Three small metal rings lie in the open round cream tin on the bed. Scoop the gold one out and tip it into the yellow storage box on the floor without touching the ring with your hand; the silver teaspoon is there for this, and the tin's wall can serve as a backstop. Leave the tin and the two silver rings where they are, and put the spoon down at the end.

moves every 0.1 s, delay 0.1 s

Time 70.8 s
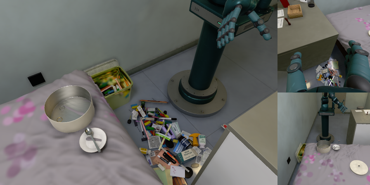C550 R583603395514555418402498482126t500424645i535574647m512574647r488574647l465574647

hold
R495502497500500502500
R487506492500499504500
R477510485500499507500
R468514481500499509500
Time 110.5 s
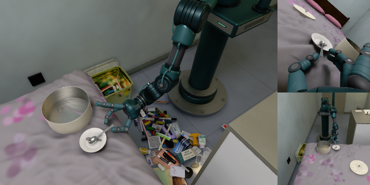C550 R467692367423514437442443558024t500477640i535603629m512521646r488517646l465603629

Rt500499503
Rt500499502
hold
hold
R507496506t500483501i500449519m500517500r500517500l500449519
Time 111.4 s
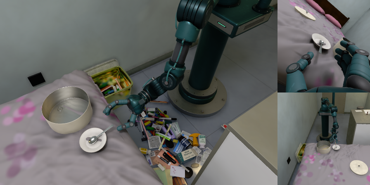C550 R473688372424515437441443558066t500458645i535549647m512543647r488543647l465549647

R530464525507500491500t500484500i500509500m500512500r500513500l500509500
R528461523510501488500t500485500i500511500m500512500r500512500l500511500
R524464520512501486500t500485500i500512500m500512500r500512500l500511500
R519467516513500484500i500512500m500512500r500511500l500512500
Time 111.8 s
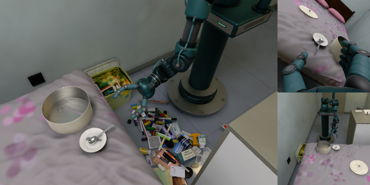C550 R483676380426528439436445553094t500444645i535556647m512556647r488557647l465556647

R516469513513500484500t500488500i500509500m500510500r500512499l500509500
R512474510512500485500t500488500i500510500m500510500r500511500l500510500
R510478507511499487500i500507500m500507500r500507500l500507500
R506483505509499489500
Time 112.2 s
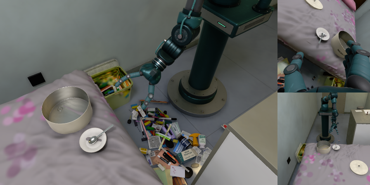C550 R490664386434554447425452544125t500429645i535572647m512572647r488573647l465571647

R504486503507499491500t500496499
R503492501
R501496501502500498500
R500500500
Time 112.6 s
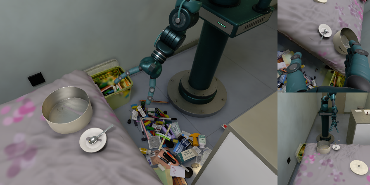C550 R492659387441564451420456540126t500424644i535574647m512574647r488574647l465574647

hold
hold
hold
hold
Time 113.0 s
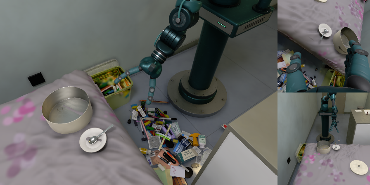C550 R492659387441564451420456540126t500423644i535574647m512574647r488574647l465574647

hold
hold
hold
hold
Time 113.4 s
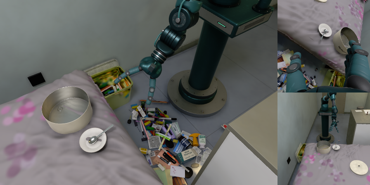C550 R492659387441564451420456540126t500423644i535574647m512574647r488574647l465574647

hold
hold
hold
hold
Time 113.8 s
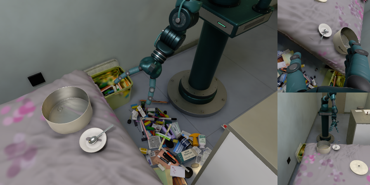C550 R492659387441564451420456540126t500423644i535574647m512574647r488574647l465574647

done
